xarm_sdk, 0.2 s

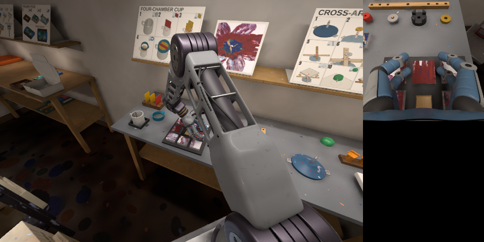R 778 -148 52, -47 -53 -70, -74 67 -1, 59, tips 18 -38 147, 18 38 146, -18 38 147, -18 -38 147. Base. Head -20 40. Camera 276 161 625, 72 -26 -64, -35 -94 0
arm.set_servo_cartesian([777.9, -147.7, 51.8, -178.9, -45.3, -132.9])
arm.set_gripper_position(399)
arm.move_thumb(18.4, -37.5, 146.6)
arm.move_index(18.4, 37.7, 146.3)
arm.move_middle(-18.4, 37.7, 146.5)
arm.move_ring(-18.4, -37.6, 146.5)
base.move(0.0, 0.0, 0.0)
head.move(-20.2, 40.0)

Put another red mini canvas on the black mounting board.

arm.set_servo_cartesian([780.8, -155.6, 65.4, -178.3, -45.1, -130.0])
arm.set_gripper_position(404)
arm.move_thumb(18.4, -38.6, 146.6)
arm.move_index(18.4, 38.5, 146.3)
arm.move_middle(-18.4, 41.2, 146.5)
arm.move_ring(-18.4, -38.9, 146.5)
